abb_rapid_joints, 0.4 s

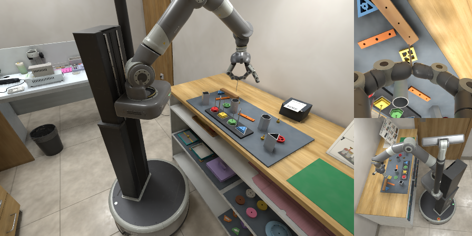R joints -33 36 13 88 -30 63 31, 534 409 155, 9 1 -100, 100 4 9, 0, tips 0 -14 157, 30 107 170, 0 8 160, -30 107 170. Torso joints 774. Base. Camera 406 -703 605, -20 79 -58, 97 23 -2
MoveAbsJ [-33.1,35.8,12.8,88.0,-30.2,62.7,31.4], vmax, fine, tool0;
g_MoveTo 0.0;
Set_thumb [0.0,-13.6,157.5];
Set_index [30.3,106.8,170.5];
Set_middle [0.0,8.1,159.6];
Set_ring [-30.3,107.5,169.7];
Set_torso [774.3];
Set_base [0.0,0.0,0.0];

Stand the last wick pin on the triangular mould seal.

MoveAbsJ [-25.1,27.2,13.7,96.0,-27.6,63.0,21.1], vmax, fine, tool0;
Set_thumb [0.0,-10.2,156.0];
Set_index [30.3,100.8,174.2];
Set_middle [0.0,2.4,156.6];
Set_ring [-30.3,97.4,175.1];
